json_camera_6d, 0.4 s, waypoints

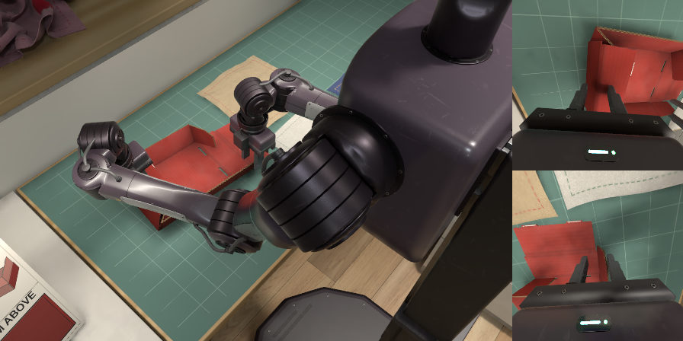R -11 -28 1207, -2 61 79, 66 60 -45, 36. L -266 39 1109, 12 47 88, 73 -64 24, 37. Base. Camera 979, 3 -61 -79
{"right": {"position": [-0.011, -0.028, 1.207], "rotation": [0.751, -0.512, 0.418, 0.660, 0.601, -0.450], "gripper": 0.036}, "left": {"position": [-0.266, 0.039, 1.109], "rotation": [-0.672, -0.610, 0.421, 0.731, -0.639, 0.239], "gripper": 0.037}, "base": [0.000, 0.000, 0.000]}

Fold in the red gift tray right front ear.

{"right": {"position": [-0.036, -0.044, 1.218], "rotation": [0.759, -0.503, 0.414, 0.651, 0.609, -0.453], "gripper": 0.036}, "left": {"position": [-0.264, 0.049, 1.114], "rotation": [-0.666, -0.605, 0.436, 0.736, -0.628, 0.252], "gripper": 0.036}, "base": [0.000, 0.000, 0.000]}
